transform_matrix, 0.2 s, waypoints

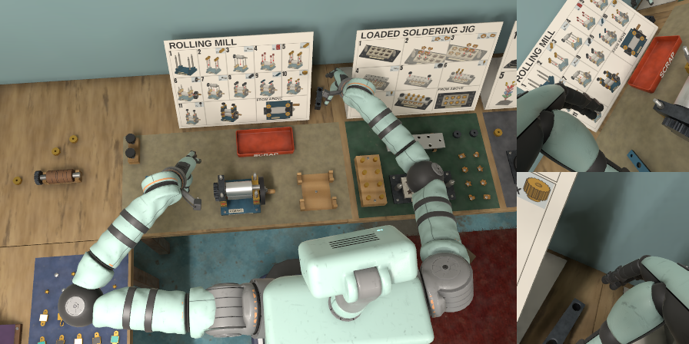R 713 -104 71, 8 33 -94, 97 -22 0, 81, tips 12 -10 103, 18 87 105, 4 90 105. L 407 320 211, -1 -1 -100, -94 34 0, 81, tips 13 9 104, 18 -88 105, 3 -88 106. Base. Camera 15 183 1364, 32 -3 -95, -8 -100 1
right matrix: 0.209 0.975 0.077 0.713 0.917 -0.223 0.330 -0.104 0.339 0.002 -0.941 0.071; gripper: 0.081; thumb: 0.012 -0.010 0.103; index: 0.018 0.087 0.105; middle: 0.004 0.090 0.105
left matrix: -0.342 -0.940 -0.005 0.407 -0.940 0.342 -0.006 0.320 0.007 0.003 -1.000 0.211; gripper: 0.081; thumb: 0.013 0.009 0.104; index: 0.018 -0.088 0.105; middle: 0.003 -0.088 0.106
base: 0.000 0.000 0.000

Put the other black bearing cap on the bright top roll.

right matrix: 0.217 0.973 0.080 0.712 0.913 -0.231 0.337 -0.088 0.346 0.000 -0.938 0.054; index: 0.018 0.089 0.104
left matrix: -0.342 -0.940 -0.004 0.408 -0.940 0.342 -0.005 0.320 0.006 0.002 -1.000 0.211; gripper: 0.080
